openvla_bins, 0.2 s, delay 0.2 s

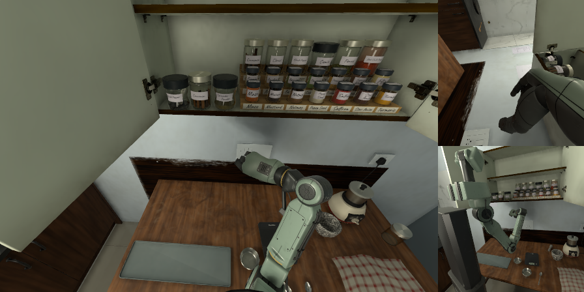R 117 79 645, -4 -1 100, -91 -41 -4, 41, tips 19 15 149, 19 97 150, 8 53 89, -13 48 79. Base. Head 24 38. Camera 1004, 0 -79 -62

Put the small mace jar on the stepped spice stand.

done
